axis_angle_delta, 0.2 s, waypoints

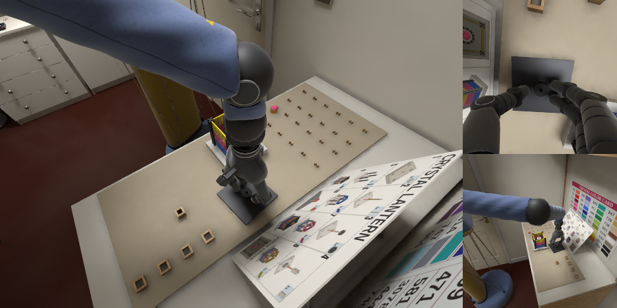R 781 -442 928, 0 0 -100, -98 20 0, 38, tips 0 -31 177, 15 29 178, -15 29 178. Base. Camera 952 -676 1472, -41 45 -79, 80 60 -7

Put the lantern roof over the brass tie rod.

position: 0.0 0.0 -0.9; rotation: 0.10 -0.99 0.08 0.1; gripper: 3.9; thumb: 0.0 0.0 0.0; index: 0.0 0.0 0.0; middle: 0.0 -0.1 0.0
base: 0.0 0.0 0.0
